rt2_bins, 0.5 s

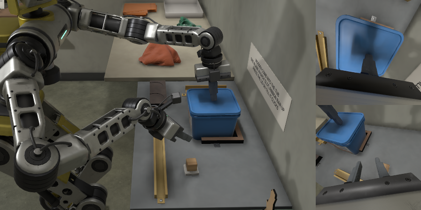R 476 -191 111, 64 39 -67, 52 -85 0, 40. L 595 -16 135, 12 -6 -99, 99 5 12, 0. Base. Camera 382 -999 716, 2 85 -53, 100 -2 0

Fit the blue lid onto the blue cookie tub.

0 128 128 128 128 128 128 162 128 127 110 128 128 128 255 128 128 128
